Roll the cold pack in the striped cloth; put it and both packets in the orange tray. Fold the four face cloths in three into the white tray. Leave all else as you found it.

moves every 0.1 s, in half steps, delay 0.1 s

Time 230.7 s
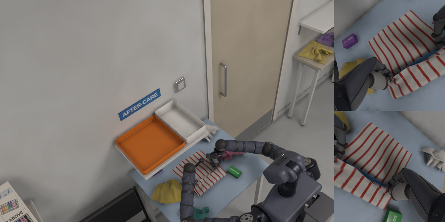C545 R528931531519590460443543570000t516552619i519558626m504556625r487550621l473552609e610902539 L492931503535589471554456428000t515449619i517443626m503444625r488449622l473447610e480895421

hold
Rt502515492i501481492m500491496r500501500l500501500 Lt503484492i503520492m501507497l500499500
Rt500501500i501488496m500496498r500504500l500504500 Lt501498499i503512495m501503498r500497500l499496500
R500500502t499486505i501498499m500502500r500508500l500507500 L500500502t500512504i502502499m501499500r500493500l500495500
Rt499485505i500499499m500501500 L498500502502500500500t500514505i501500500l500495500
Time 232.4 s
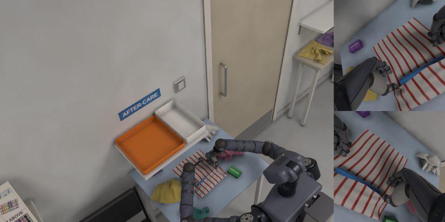C545 R524930536514593467441534573030t515525624i521569625m504569625r487569621l473572609e609901539 L488930508529593479557466425029t515475625i521431625m504431625r488431622l472428610e480894421

R485492523515500511500t500494500i500506500m500506500r500506500l500506500 L485492523515500511500t500507500i500494500m500494500r500494500l500494500
R485492523515500511500 L485492521515500511500
R491494515509500509500t500496500i500504500r500504500 L489494513512500507500i500496500m500496500r500496500
R496496506
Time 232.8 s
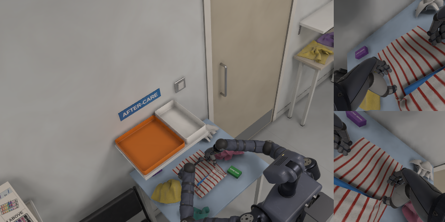C545 R521928541506597477438522576042t515519624i521575625m504576625r487576622l473578609e610900540 L484928513522597489559478422042t515482625i521425625m504425625r488424622l472422609e480894421

L500500502
hold
hold
R496500504502500502500 L496500504502500502500
R491500513504500502500 L491500511504498504500
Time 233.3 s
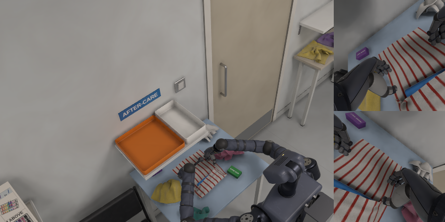C545 R520928541505597477438520576044t515518624i521576625m504576625r487577622l473578609e611900540 L484928514521597490559479422044t515483625i521424625m504424625r488424622l472422609e480895421

R482502527508500504500 L482502527506498506500
R473504540512500507500 L471504540507496508500
R469508548512500507500 L467506546509496511500
R467510550512500507500 L465510550511498511500e506496524
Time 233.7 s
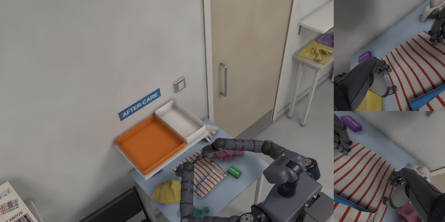C545 R515929548501599484437513577044t515518624i521576625m504576625r487577622l473578609e609900540 L479929520516599495562486422044t515483625i521424625m504424625r488423622l472422609e481895424

R465512548511500509500 L465512550511498509500
R465514548511500509500 L467514548509498509500
R469518548510500507500e484490495 L467518546509498509500
R469520546510500507500e482490495 L469520546510500507500
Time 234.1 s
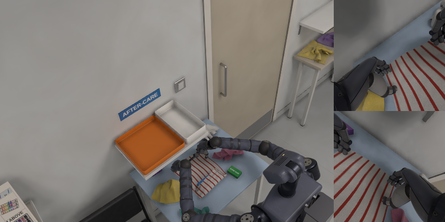C545 R507932559496600491437504577044t515518624i521576625m504576625r487577622l473578609e605898538 L471932531509600502563496422044t515483625i521424625m504424625r488423622l472422609e483894430

R476522535508500506500 L478522535508500504500
R487522519 L487524517
R496520508 L494520506
R500514502 L498514502
